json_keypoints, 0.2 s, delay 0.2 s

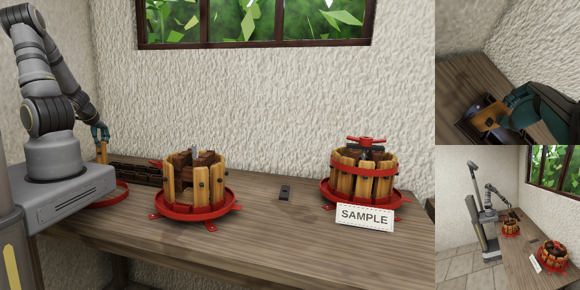R 425 190 141, 0 0 -100, 100 3 0, 15, tips 12 25 105, 20 53 106, 5 54 106. Base. Camera -474 -676 444, 90 35 -26, 37 -93 0
{"arm": {"points": [425.4, 189.7, 261.2, 407.3, 189.1, 141.3, 442.8, 190.1, 141.2], "thumb": [12.4, 25.4, 104.8], "index": [19.7, 53.2, 105.9], "middle": [5.2, 53.7, 105.6]}, "base": [0.0, 0.0, 0.000]}

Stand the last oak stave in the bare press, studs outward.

{"arm": {"points": [425.2, 189.8, 257.6, 415.0, 189.5, 137.6, 435.0, 190.0, 137.5], "thumb": [12.7, 32.7, 103.3], "index": [19.5, 46.5, 104.9], "middle": [5.3, 48.5, 104.4]}, "base": [0.2, 0.0, 0.000]}
